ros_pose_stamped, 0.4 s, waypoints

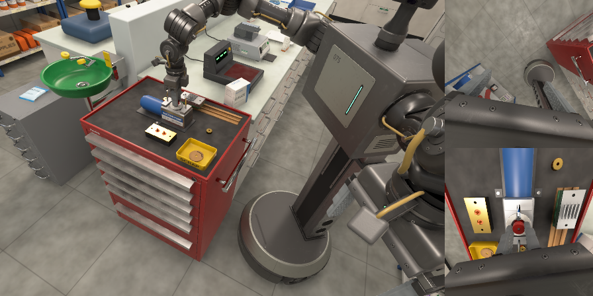R 614 -245 998, 0 0 -100, -44 -90 0, 24. L 420 478 1256, 0 0 -100, 0 -100 0, 110. Camera 664 564 1576, -22 -66 -72, -97 21 10
right_pose: {position: {x: 0.6140, y: -0.2454, z: 0.9981}, orientation: {x: 0.974, y: -0.225, z: -0.001, w: 0.001}}
right_gripper: {position: 0.0236}
left_pose: {position: {x: 0.4201, y: 0.4784, z: 1.2557}, orientation: {x: 1.000, y: 0.001, z: 0.000, w: 0.000}}
left_gripper: {position: 0.1100}

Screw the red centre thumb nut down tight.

right_pose: {position: {x: 0.6151, y: -0.2471, z: 0.9978}, orientation: {x: 0.759, y: -0.651, z: -0.002, w: 0.000}}
right_gripper: {position: 0.0000}
left_pose: {position: {x: 0.4203, y: 0.4778, z: 1.2556}, orientation: {x: 1.000, y: 0.000, z: 0.000, w: 0.000}}
